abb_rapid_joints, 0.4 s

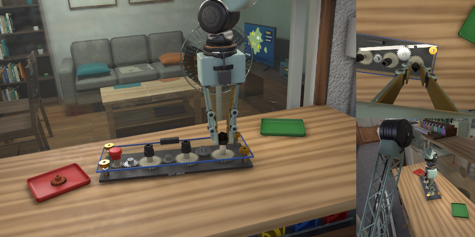R joints -40 31 100 0 49 51, 610 486 87, 0 0 -100, -19 -98 0, 28. Torso joints 13. Base. Camera -226 816 495, 91 -22 -36, -26 -96 -7
MoveAbsJ [-40.0,30.7,99.9,-0.1,49.5,51.1], vmax, fine, tool0;
g_MoveTo 28.4;
Set_torso [13.2];
Set_base [0.0,0.0,0.0];

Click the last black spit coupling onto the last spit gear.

MoveAbsJ [-40.0,31.2,100.4,-0.1,48.4,51.1], vmax, fine, tool0;
g_MoveTo 0.0;
Set_base [0.1,-0.1,0.0];
